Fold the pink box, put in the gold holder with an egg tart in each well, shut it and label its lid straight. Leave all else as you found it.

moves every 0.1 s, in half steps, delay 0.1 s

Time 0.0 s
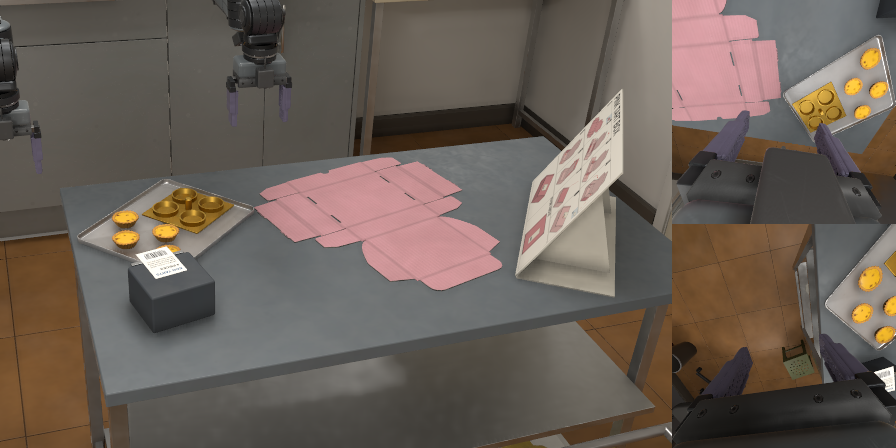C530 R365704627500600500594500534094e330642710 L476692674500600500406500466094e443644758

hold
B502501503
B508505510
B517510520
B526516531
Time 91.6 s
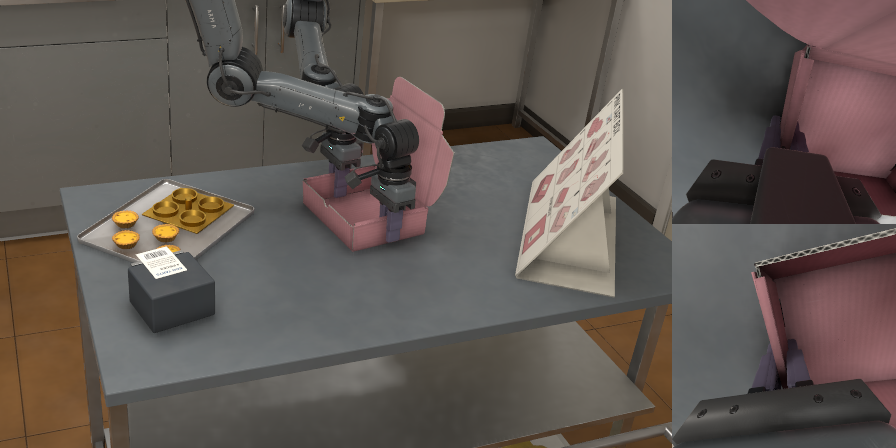C530 R546745656502600497452504588014e464671681 L519746702500600500548501412013e496674783

R499504501504500504493
R497504500501500501500
hold
hold
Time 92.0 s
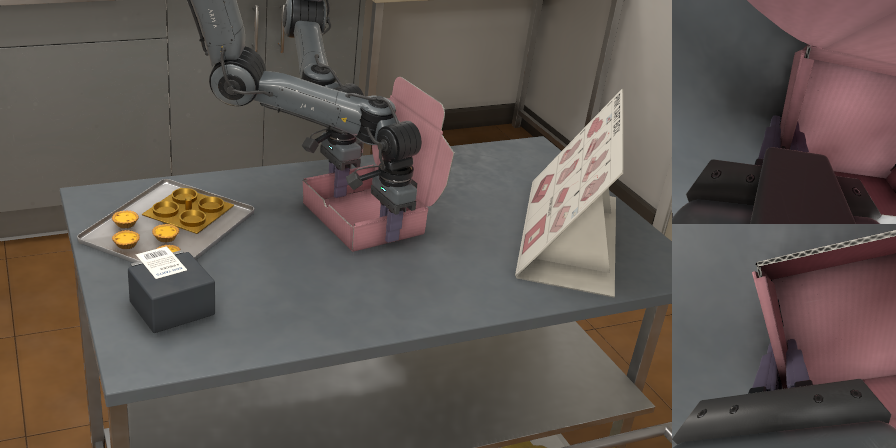C530 R546745656500600500452500588013e465671680 L519746702500600500548500412013e496674783

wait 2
R499504499500500500506 L500506500500500500506
Re492502491
Re481506482
Re478506479
Re481506479
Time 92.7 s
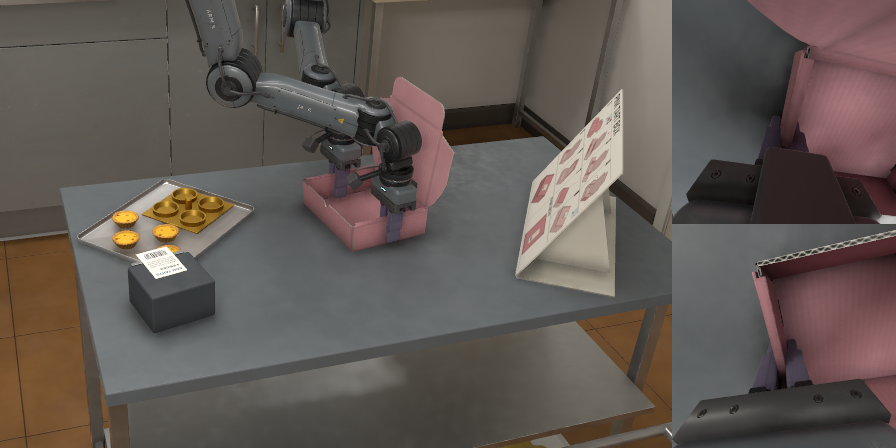C530 R546745656501600500452500588013e463672678 L519746702500600500548500412013e495673783

Re484504480
Re485504481
Re488502481
hold
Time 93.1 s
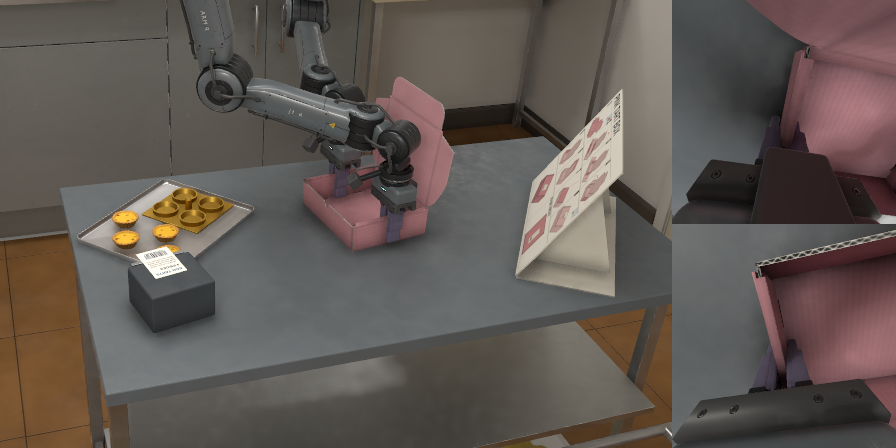C530 R546745656501600500452500588013e459673674 L519746702500600500548500412014e495674783

Re497500481
hold
Re501500477
Re504498475
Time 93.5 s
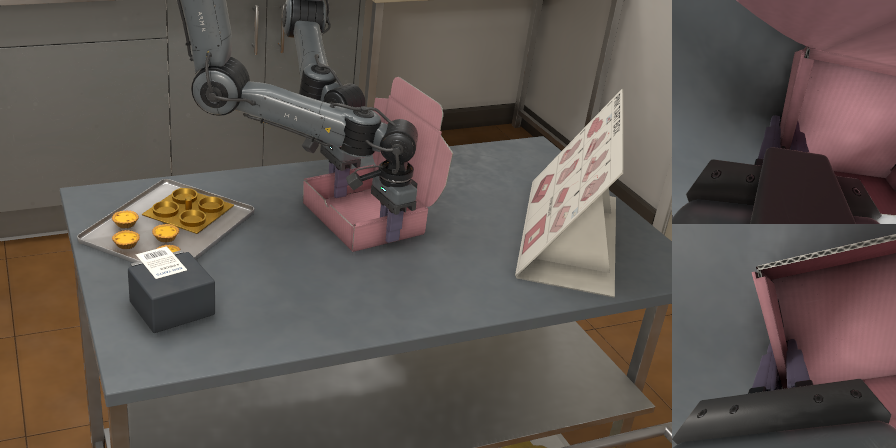C530 R546745656501600500452500588013e458673671 L519746701500600500548500412014e495673783

Re508498476
R497504500503500497500 L501504501504500496500
R500504503508500485500e482504501 L506500503509500483500
R501504504515500472506 L508496506517500471506
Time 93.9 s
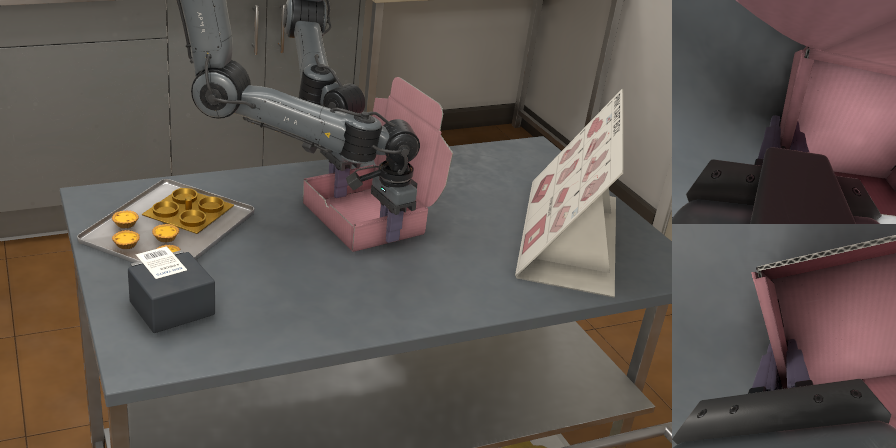C530 R546745656501600500452500588013e458673667 L519746702500600500548500412014e497674783

R501504504520500465500 L508496506520500465500
R503506503521500464506e464504523 L508498506520502465506
R503504503520502465500 L505500506520502465500
R501502501520502465500 L507498505520500465500
